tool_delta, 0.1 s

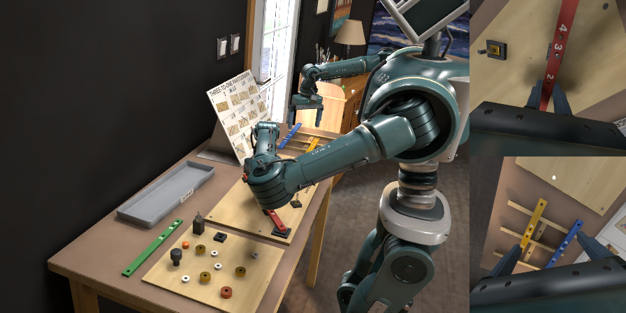R 301 539 1455, -1 100 0, -95 0 -30, 110. L 109 612 1023, 0 100 0, -96 0 -28, 22. Base. Camera 642, 2 43 90, 100 -4 0

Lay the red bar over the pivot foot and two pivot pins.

L500500500500500500508 B500500500
